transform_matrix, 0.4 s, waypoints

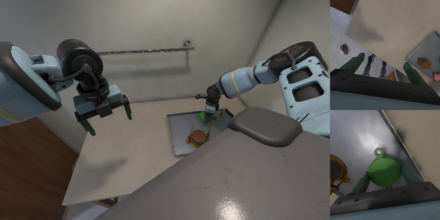R 417 -549 819, 0 0 -100, 65 -76 0, 80. L 431 -32 1092, 0 0 -100, 0 -100 0, 110. Base. Camera 124 -44 1409, 59 -38 -71, -54 -84 0
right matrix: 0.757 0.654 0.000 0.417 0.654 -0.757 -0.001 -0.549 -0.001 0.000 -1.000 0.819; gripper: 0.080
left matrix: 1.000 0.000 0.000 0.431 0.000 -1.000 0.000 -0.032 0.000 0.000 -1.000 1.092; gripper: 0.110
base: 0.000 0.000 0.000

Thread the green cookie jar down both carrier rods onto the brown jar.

right matrix: 0.757 0.653 0.001 0.417 0.653 -0.757 -0.001 -0.549 0.000 0.001 -1.000 0.826; gripper: 0.070
